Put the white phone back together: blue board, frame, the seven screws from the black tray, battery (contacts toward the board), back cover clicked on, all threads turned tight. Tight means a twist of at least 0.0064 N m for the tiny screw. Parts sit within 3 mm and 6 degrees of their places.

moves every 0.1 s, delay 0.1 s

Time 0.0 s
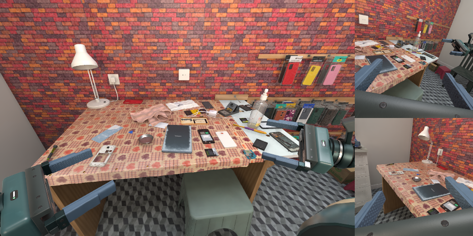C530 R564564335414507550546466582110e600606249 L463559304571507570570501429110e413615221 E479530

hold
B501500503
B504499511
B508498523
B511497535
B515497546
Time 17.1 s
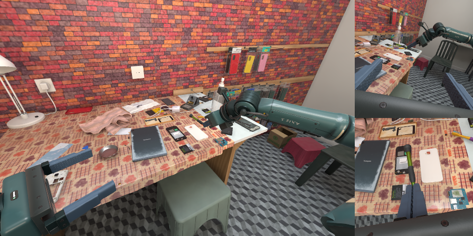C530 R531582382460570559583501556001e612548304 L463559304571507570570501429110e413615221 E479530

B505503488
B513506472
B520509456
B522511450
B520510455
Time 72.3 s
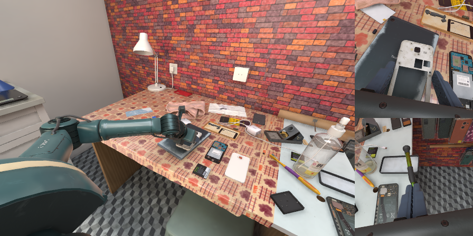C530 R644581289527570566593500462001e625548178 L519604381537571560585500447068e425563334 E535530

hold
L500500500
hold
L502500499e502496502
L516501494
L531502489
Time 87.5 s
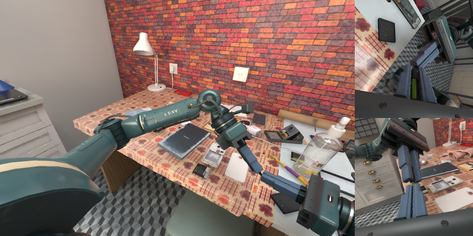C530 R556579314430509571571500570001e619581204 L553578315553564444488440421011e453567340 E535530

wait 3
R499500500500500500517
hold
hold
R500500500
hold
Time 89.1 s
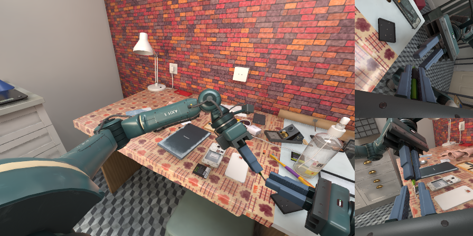C530 R560578309430509571571500570018e619581197 L553578315553564444488440421010e453567340 E535530

R509499491
hold
R500500500500499500500
hold
hold
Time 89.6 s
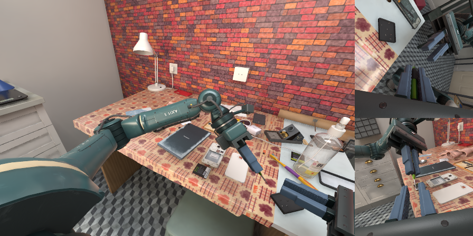C530 R564577306430509571571500570018e619580194 L553578315553564444488440421010e453567340 E535530

hold
R515504496493507499500
R531508492485514498500
R541508488482518498500
R542509488482519498500
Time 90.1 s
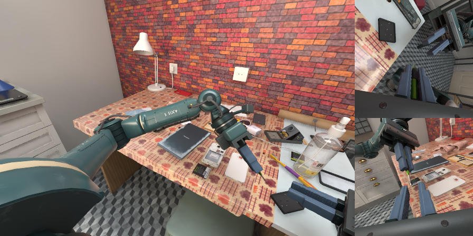C530 R570579304437517576577506563018e622573189 L553578315553564444488440421010e453567340 E535530

R542509487482520498500
R542508487483521499500
R542508487484522499500
R543509487485523499500
R543509486486524499500
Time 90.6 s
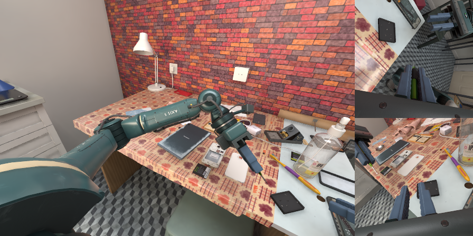C530 R594584297471546584596518523018e624554176 L553578315553564444488440421010e453567340 E535530

R544508485487524499500
R543507485488524499500
R543507485489525498500
R544507484490526498500
R544507484491526498500e501495501
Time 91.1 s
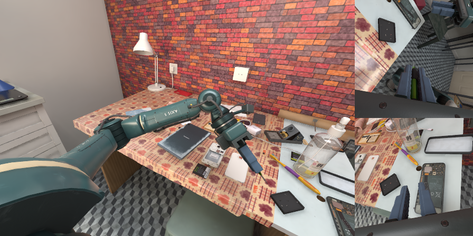C530 R614588289504563578597517481018e623551172 L553578315553564444488440421010e453567340 E535530

R543507484492526497500e502496503
R542506484493526496500e502502508
R541506483493525496500e503503507
R540505483495524495500e503503509 Le498496501
R533503486496521495500
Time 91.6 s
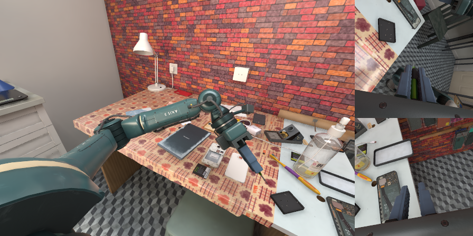C530 R639591280543571556576506435018e624551175 L553578315553564444488440421010e453566341 E535530

R524503489497516497500
R513502494499509498500
R505501498
hold
hold
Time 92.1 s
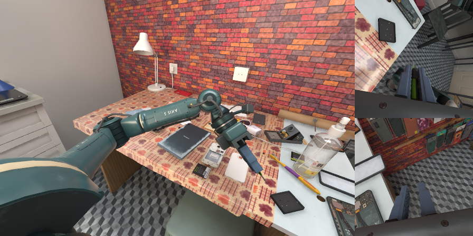C530 R647592276556571544561501421018e625552177 L553578315553564444488440421010e453566341 E535530

L515508502509499505500
L530516504518498512500
L541520505523498516500
L543521508525497517500
L543521509526497518500
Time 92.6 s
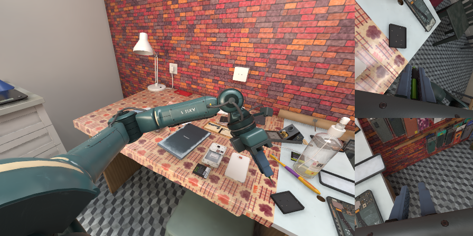C530 R647592276556571544562501421018e624552177 L565584317541583463498460408010e474557341 E535530

L542521508526498518500
L539522508525498517500
L534522508522498515500
L521521505514498510500
L510519502
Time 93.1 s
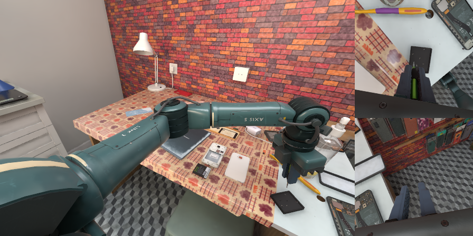C530 R647592276556571544562501421018e624552177 L584595320516599500507499400010e501547330 E535530

L503512501501500500500
hold
hold
hold
L499504500
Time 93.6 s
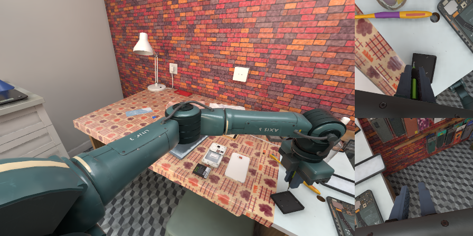C530 R647592276556571544562501421018e625552177 L587600321513599506508505400010e505548327 E535530

L499507500
L499506500
hold
hold
L501501500
L501503500
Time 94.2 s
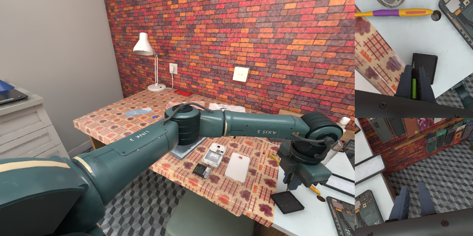C530 R647592276556571544562501421018e625552177 L586602321513599505508504400010e505549327 E535530

L501504500
L501503500
L500503500
L500503500
hold
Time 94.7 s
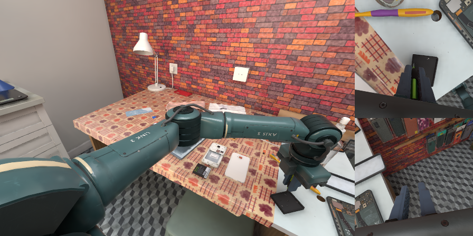C530 R647592276556571544562501421018e625552177 L587603321513599505508504400010e505550327 E535530

hold
hold
hold
L500502500
L500503500
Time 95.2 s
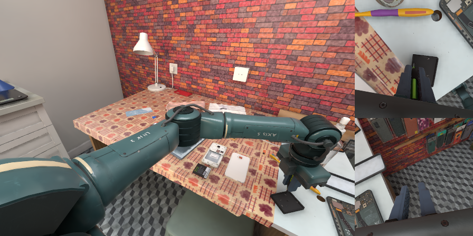C530 R647592276556571544562501421018e625552177 L587603321513599505508505400010e505550327 E535530

hold
hold
hold
hold
L500501500
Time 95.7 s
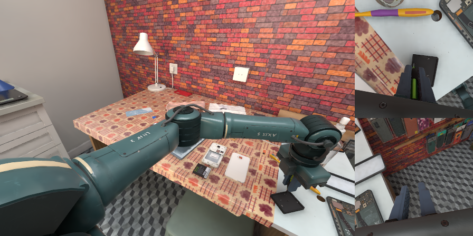C530 R647592276556571544562501421018e625552177 L587603321513599506508505400010e505550327 E535530

L500500500
L499500499
L498500498
L498500497
L498500497
L498500496
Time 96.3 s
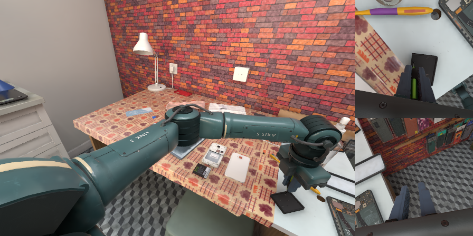C530 R647592276556571544562501421018e625552177 L586603320513599505508505400010e505550327 E535530

L498500497
L499498499
L501495501
L502492501
L501491501
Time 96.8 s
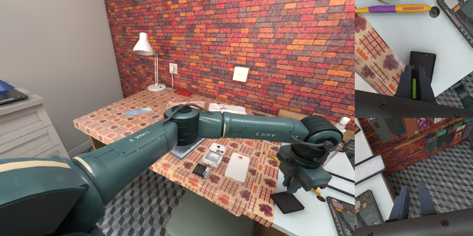C530 R647592276556571544562501421018e625552177 L585603319513599505508504400010e504550328 E535530

L500494501
hold
hold
L496500500
L492500499
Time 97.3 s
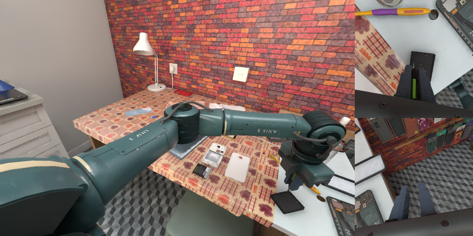C530 R647592276556571544562501421018e624552177 L585600320513599505508505400010e504549328 E535530

hold
L498500500
hold
hold
L514492492498500506500
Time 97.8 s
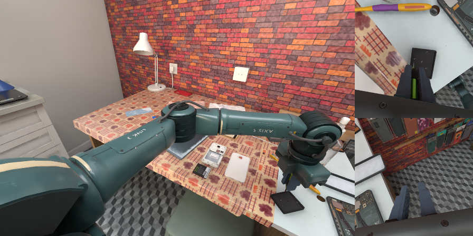C530 R647592276556571544562501421018e624552177 L584600319513599505508504400010e503549329 E535530

L526487484495500511500
L525495481496500510500
L514508489498500506500
L506510496
hold
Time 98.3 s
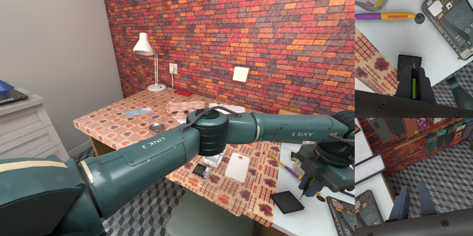C530 R647592276556571544562501421018e625552177 L593600314500600500507500400010e518547315 E535530

hold
hold
L500503501
L500505501
L500505501
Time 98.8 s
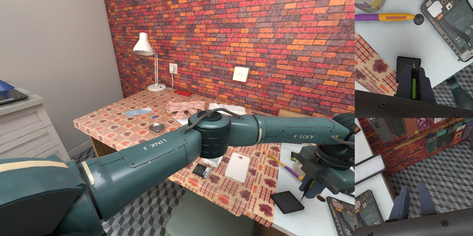C530 R647592276556571544562501421018e624552177 L593601314500600500507500400010e518547315 E535530

hold
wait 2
L500501500
L500502500
L500503500
L500503500
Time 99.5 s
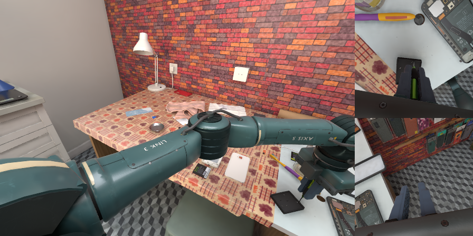C530 R647592276556571544562501421018e624552177 L593602314500600500507500400010e518548315 E535530

L500504500
L500503500
L500502500
hold
hold
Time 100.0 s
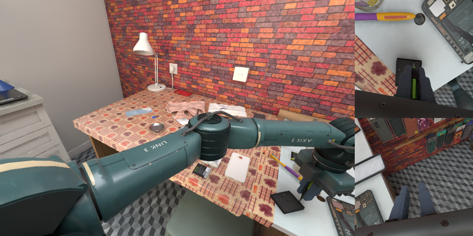C530 R647592276556571544562501421018e625552177 L593603314500600500507500400010e518549315 E535530

L500501500
L500502500
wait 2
L500501500
L499500500
L499500501
L498500503
L498500504
L497500505
L497500505
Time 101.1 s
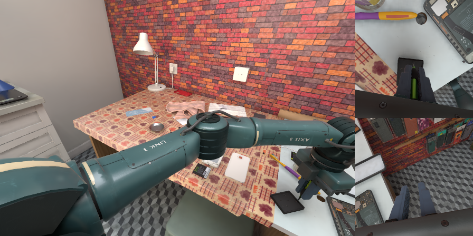C530 R647592276556571544562501421018e625552177 L592603315500600500507500400010e517549315 E535530

L498500504
L498500503
L498499504
L499497502
L500495500
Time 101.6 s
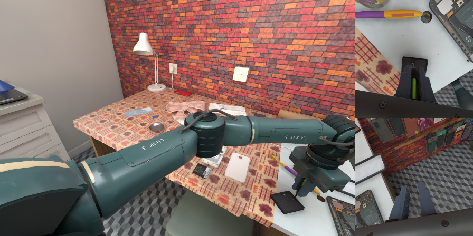C530 R647592276556571544562501421018e625552177 L591603317500600500507500400010e516548317 E535530

L501493498
L501492498
L501494499
hold
hold
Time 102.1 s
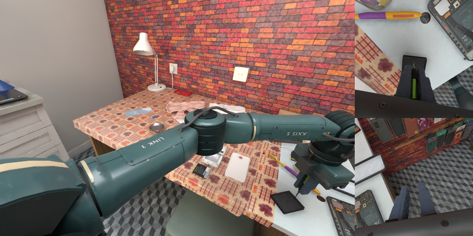C530 R647592276556571544562501421018e625552177 L591600316500600500507500400010e516547317 E535530

hold
R487499512496497501500 L492489505
R474499525492495503500 L483481511
R464499534489493504500 L471484521
R461500534489493504500 L463494526
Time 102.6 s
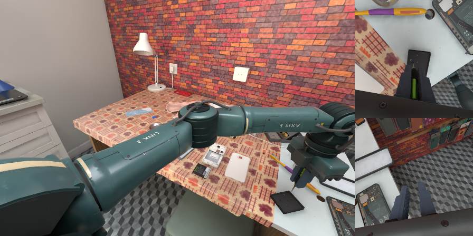C530 R640592282552575541565497424018e626554183 L587595320500600500507500400010e513545320 E535530

R457502530489492504500 L458498529
R454504526489492505500e499502549 L458499529
R452506523489491505500e497500545 L458499530
R451507522490491505500 L458499530
R451507521490491506500 L458498529
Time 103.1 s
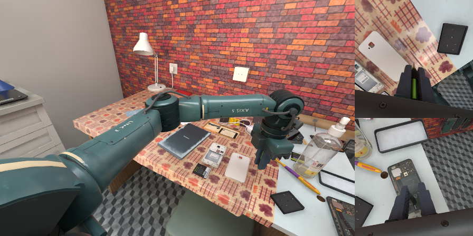C530 R614594298538587531578488438018e626556214 L563594336500600500507500400010e488545337 E535530

R451507522490491506500 L458498529
R452507524490491506500 L458499530
R454507526491491506500 L457499530
R458507531491490507500 L457499530
R463507536491490507500 L458499529
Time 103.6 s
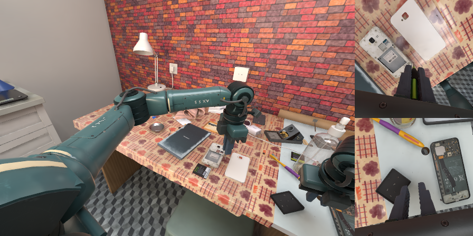C530 R590598312523595520588488454018e617558238 L541593352500600500507500400010e467546343 E535530

R469506541491490507500 L461500527
R474506545492490508500 L465500525
R479505547493490508500 L473500519
R483506548494490507500 L481500514500500500500
R486510543495491507500 L491500507
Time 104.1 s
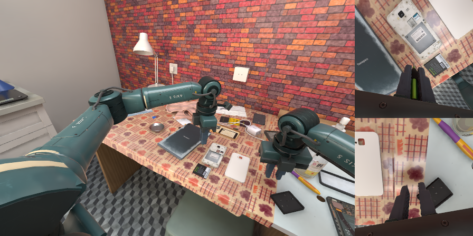C530 R578601332509599508595494471018e603557256 L525593363500600500507500400010e454546344 E535530

R489514537496492506500 L497499503
R493518525497495504500
R497519513
R500515505501499500500
hold
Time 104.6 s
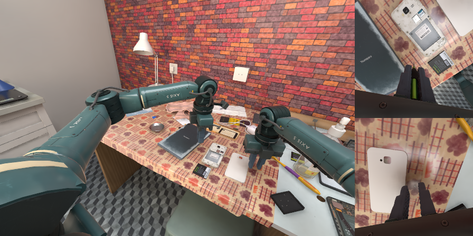C530 R573610346501600502598500481018e583556270 L524593364500600500507500400010e452546344 E535530

hold
R501500500
R501500500500500500490
R501501501
R502502504
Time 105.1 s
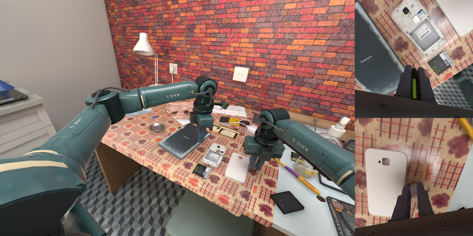C530 R573610346501600503598500481008e583556270 L524593364500600500507500400010e452546344 E535530

R502502504
R501502502
R500503500
R500505500
R500505500
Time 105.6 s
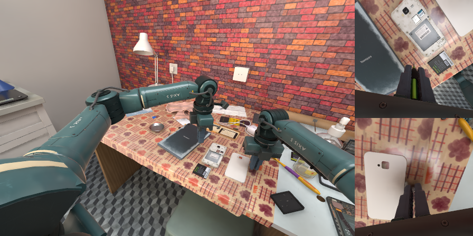C530 R574612347501600503598500481006e581556270 L524593364500600500507500400010e452546344 E535530

R500505500
hold
hold
hold
R500501500
R500502500
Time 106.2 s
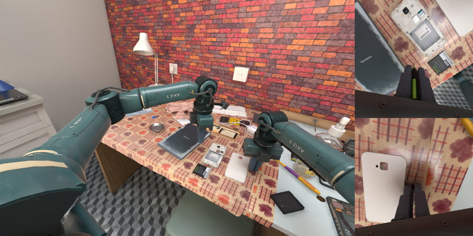C530 R574613347501600503598500481006e581557270 L524593364500600500507500400010e452546344 E535530

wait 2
R500500500
R501498500
R500498499
R498499499
R498502499
R499503500
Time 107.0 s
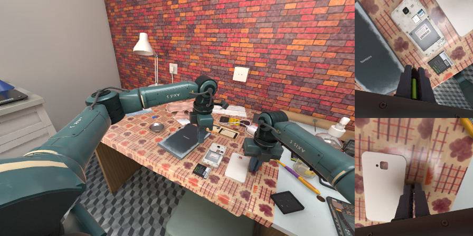C530 R573613347501600503598500481006e581557270 L524593364500600500507500400010e452546344 E535530

hold
hold
hold
R500502500500500500494
hold
